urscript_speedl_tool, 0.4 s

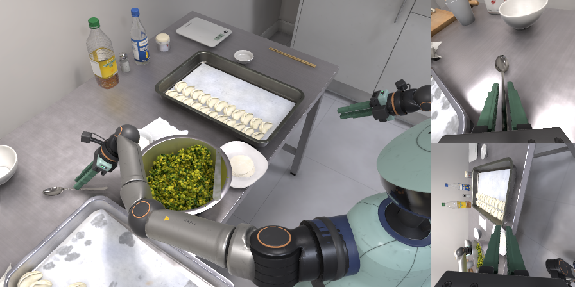R 404 739 792, -68 62 39, 54 79 -30, 10. L -384 900 636, -70 68 -22, -16 15 98, 17. Camera 1687, 2 75 67, 100 -3 0

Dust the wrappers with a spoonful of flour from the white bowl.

speedl(in_tool([0.000, 0.000, 0.000, 0.00, 0.00, 0.00]), a=5) # right
rq_move(223) # right
speedl(in_tool([-0.033, 0.000, 0.033, 0.07, 0.01, 0.07]), a=5) # left
rq_move(201) # left
